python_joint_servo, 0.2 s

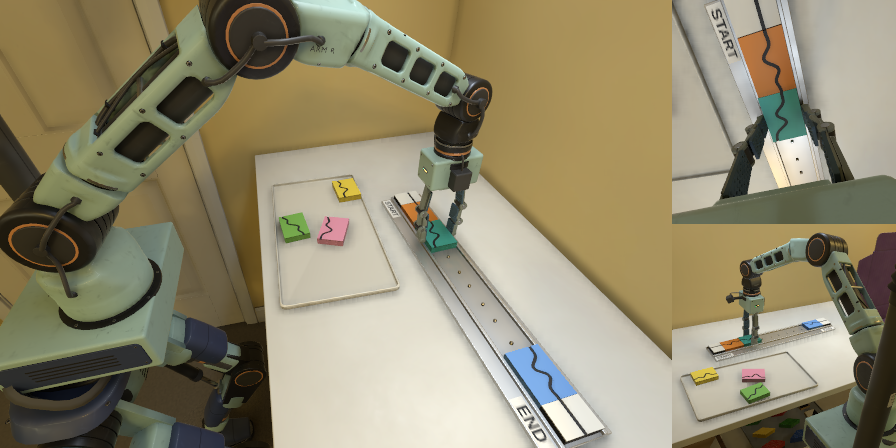R joints 4 48 17 73 -15 61 -77, 634 69 43, 0 0 -100, 100 4 0, 57. Torso joints 332. Base. Camera 324 -435 526, 14 76 -64, 98 -21 -4
arm.servo_j([0.063, 0.839, 0.304, 1.273, -0.260, 1.064, -1.344])
arm.gripper.move(0.057)
torso.move(0.332)
base.move(0.000, 0.000, 0.000)

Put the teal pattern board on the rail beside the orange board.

arm.servo_j([0.063, 0.845, 0.303, 1.275, -0.261, 1.057, -1.343])
arm.gripper.move(0.047)
